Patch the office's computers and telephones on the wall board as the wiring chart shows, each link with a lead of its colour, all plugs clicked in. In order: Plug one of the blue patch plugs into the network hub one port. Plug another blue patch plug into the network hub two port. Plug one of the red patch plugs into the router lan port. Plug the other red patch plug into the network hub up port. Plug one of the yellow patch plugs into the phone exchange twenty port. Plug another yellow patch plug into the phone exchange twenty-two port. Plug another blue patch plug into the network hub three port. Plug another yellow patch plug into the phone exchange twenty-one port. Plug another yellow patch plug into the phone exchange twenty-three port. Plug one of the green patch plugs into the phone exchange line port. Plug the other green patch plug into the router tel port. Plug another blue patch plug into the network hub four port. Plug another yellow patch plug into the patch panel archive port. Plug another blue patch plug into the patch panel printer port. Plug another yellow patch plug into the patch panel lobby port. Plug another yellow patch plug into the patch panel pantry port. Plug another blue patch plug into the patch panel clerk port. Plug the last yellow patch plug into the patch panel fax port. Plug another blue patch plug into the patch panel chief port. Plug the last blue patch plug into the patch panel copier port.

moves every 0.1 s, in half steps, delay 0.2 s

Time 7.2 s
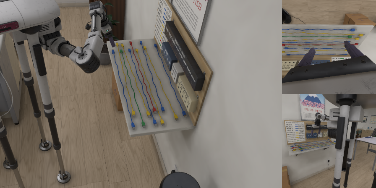C544 R476749609531594512455504589097e454714513

R574526425507508485500e434562456
R574526425505508485493
R574526425506508483500e437552471
R574526425508508483492e441554478
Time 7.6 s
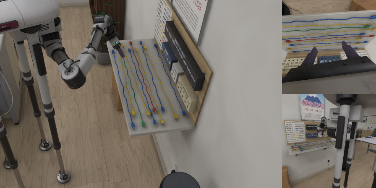C544 R492755592542589515460504592081e439728501

R575526423507508485500e450554486
R574526425507508485492e457550491
R574528425507508485500e462544494
R574526425507508485492e468546498
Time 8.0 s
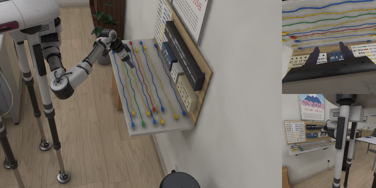C544 R508761576553583516466504594066e427740496

R575526423507508485500e479542504
R574526425505506487493e487538505
R574526425505506487500e494534507
R574526425507508487495e498530508
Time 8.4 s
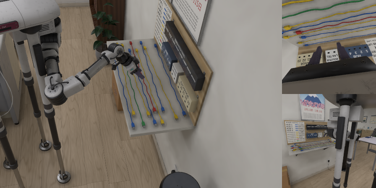C544 R524767559563576517471502596050e420749495

R574526425507508487500e504526509
R576526426504506489500
R576528426504504491500
R576528428504502493500e532508513
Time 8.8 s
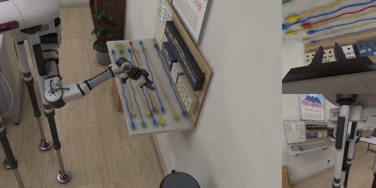C544 R540773543570569516476501597038e419756497

R577530432503502496500
R578532438
R581536455
R581538476
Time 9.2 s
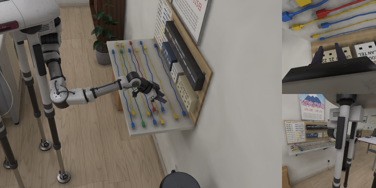C544 R556780527574566516478500598038e425758500

R566532495e558496528
R550524506e542494523
R527512508
hold
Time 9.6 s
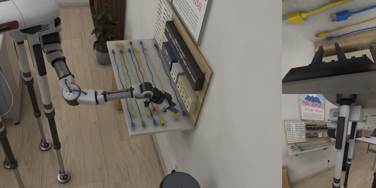C544 R572788520573566516478500598038e438758505

R502500502
hold
hold
hold
R510506502
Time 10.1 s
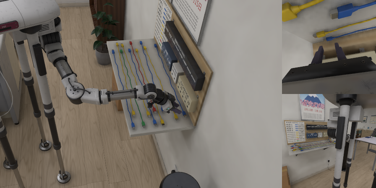C544 R575789521574566516479500598038e441758507

R520512504502498498500
R527520510
R529524510500496500500
R527524508
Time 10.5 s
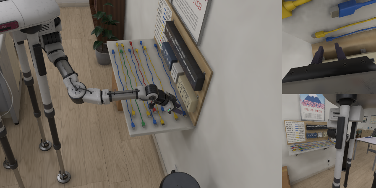C544 R578791521574565517478500597038e443758509

R522522504500498500500
R515520505
R509514504
R506508501
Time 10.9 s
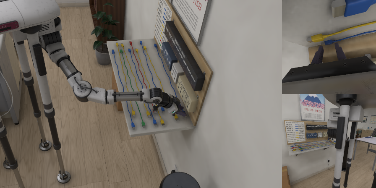C544 R583796523573565519476500597038e449759513

hold
hold
R500500500500500500462
hold
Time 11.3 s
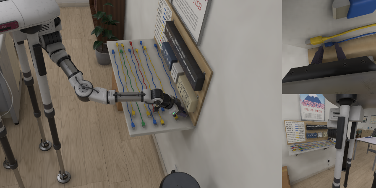C544 R584798523573565519476500597038e450760515

hold
hold
hold
hold
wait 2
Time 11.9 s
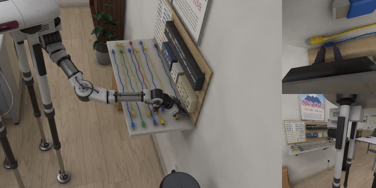C544 R584798523573565519476500597025e450760515

R488492500
R476482497
R460478496e461498470
R450482496500498500500e452500466
R442490494
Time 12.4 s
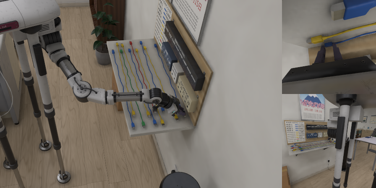C544 R582796523573565518476500597024e448760513

R440498494
R446508495
R454516497
R470520498
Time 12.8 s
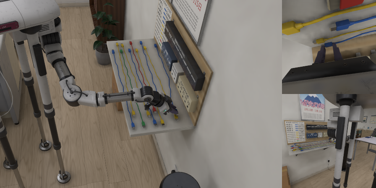C544 R570793522574565519475500597024e436762506

R482520498500500500510
R494512501500500500509
R498504500
R500500500
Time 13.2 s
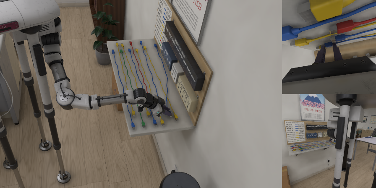C544 R563797521573565519475500597024e429766504

hold
hold
hold
hold
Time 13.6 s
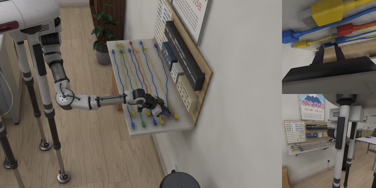C544 R562797521573565519475500597034e429766504

R493484503e496486491
R489468506500502502500
R493464507500512502500
R500474510500524502500
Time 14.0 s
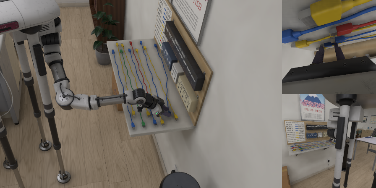C544 R562796522573565519475499597033e428765504

R503484507500532502500
R504488503500536502500
R504492501502538502500
R504494501502538500500
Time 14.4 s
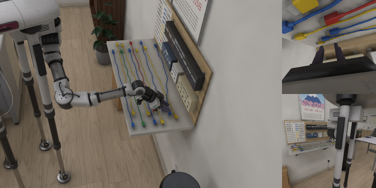C544 R561790523575566508490500600033e428763503

R502494500502538500500
R500494498500538502500
R502494500500536502500e534494515
R502494500502538502500
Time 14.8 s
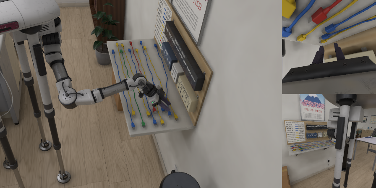C544 R562789523573567487518499598033e433765505

R502496500502538502500
R501498504502538502500
R501496504501538504500
R500496502499538504500
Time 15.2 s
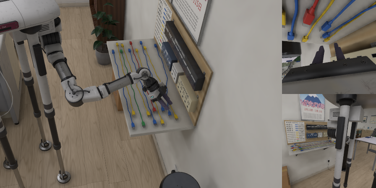C544 R562787523566568468545499589033e440764509

R500496502500536502500e542484525
R501496504502536502500
R501496506502538502500
R501500506502538502500
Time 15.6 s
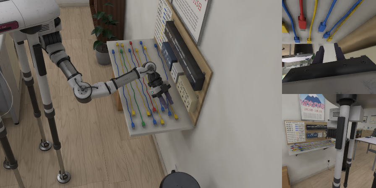C544 R562786524553569451568499573033e449762515

R503506505500536502500
R501510504500530502500
R501506504500518502500
R500502500
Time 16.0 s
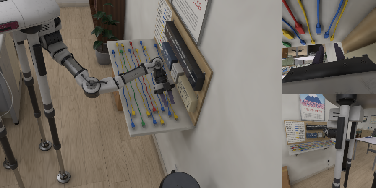C544 R563786525537570439586500552033e459760523

hold
hold
R500502500500500500496
R502504498
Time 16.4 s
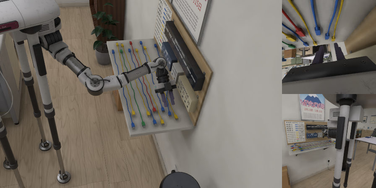C544 R563787525531570436589501545033e462760526

R503506495
R504508493
R502510492500498500500
R502510492
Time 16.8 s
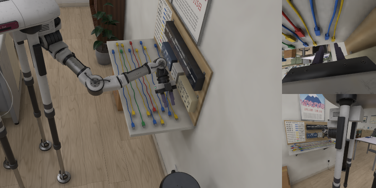C544 R563788524531570436590501545031e462760526

R504508493
R503508495
R501510496e497498495
R501512496
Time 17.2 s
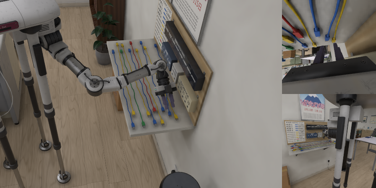C544 R563790523532571437589501545029e461761526

R501510496
R501510496
R501512496502498498500
R501512496
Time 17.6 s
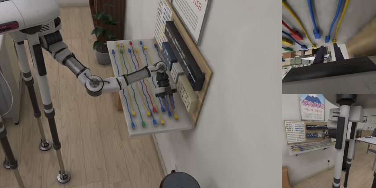C544 R564792522532570437589501545029e461761526

R503510496500500500500
R503510496
R500510498
R500510498
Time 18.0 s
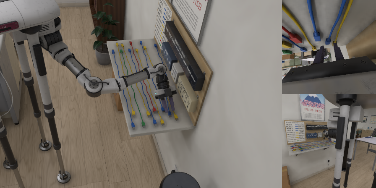C544 R564794521533571437589500546029e460762526

R500512498
R500512500
R500508500
hold
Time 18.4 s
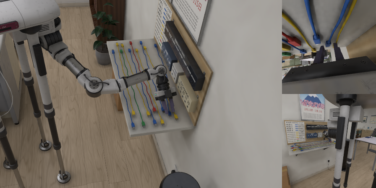C544 R564797521532571437589500546029e460763526

hold
R500500500500500500470
hold
hold
hold
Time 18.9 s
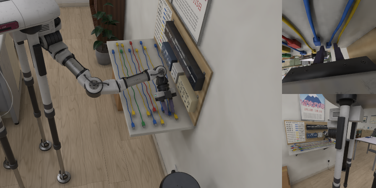C544 R564798521532571437589500546029e460764526

hold
hold
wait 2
R494482501
R489462504500498500500
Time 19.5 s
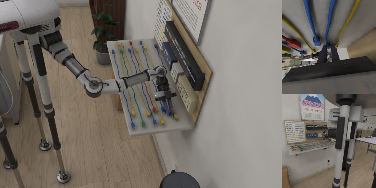C544 R564798521532571437589500546014e460764526

R481448523500490500500e488486479
R475444544500482500500e484488476
R470456567500474500500e482498480
R472472586500468500500e482508486
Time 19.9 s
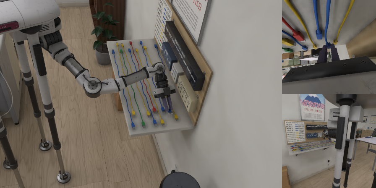C544 R562791523535571438587500549014e459762524

R475484593500464500500e484510489
R475488591500464500500e486510491
R476490587500464500500e489508494
R478490587500462502500e491508496
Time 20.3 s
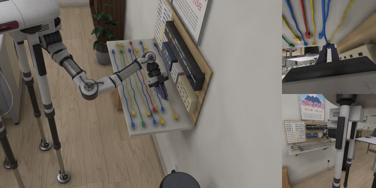C544 R556784540548571448574500567014e455763520

R478492585500462502500e493506496
R477490581500464500500e495504497
R477490581500464500500e495504497
R477490581500462500500e498502500
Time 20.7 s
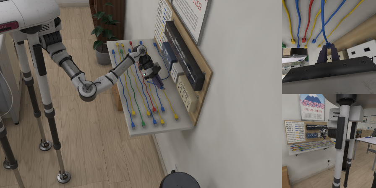C544 R551781558560571463553500585014e453764519

R477492583500462500500
R477490583500464500500e504500503
R476490587500464500500e507496506
R474488589500464500500e511496508
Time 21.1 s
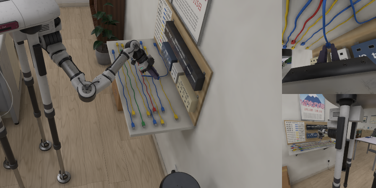C544 R545779576568571480527500596014e452765519

R471490592500462500500e514496511
R472490596500462500500e518498514
R474488599500464500500e526494524
R479486602502468500500e534490532
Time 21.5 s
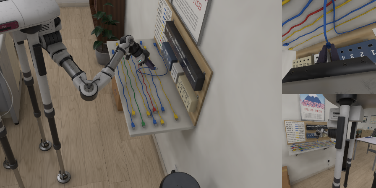C544 R539777595571571499500500600014e454764521

R497486595502478500500e544486544
R516488583500488500500e549484551
R522492560500496500500e540486545
R523494537e526490532
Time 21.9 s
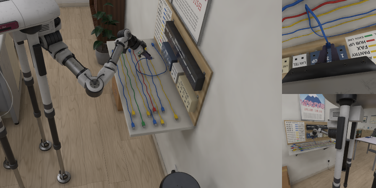C544 R535774617569571516478500598014e462762528

R515494517
hold
R500500500
hold
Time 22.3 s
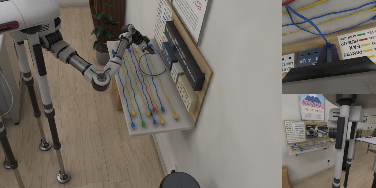C544 R539773626569571517476500597014e468759535

hold
R514500503
R527502508500498500500
R531502508
R525500507
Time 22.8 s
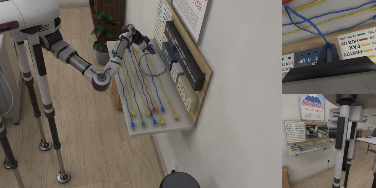C544 R540773626569571517476500597014e469759536

R514500503
R504500501
hold
R500500500500498500500
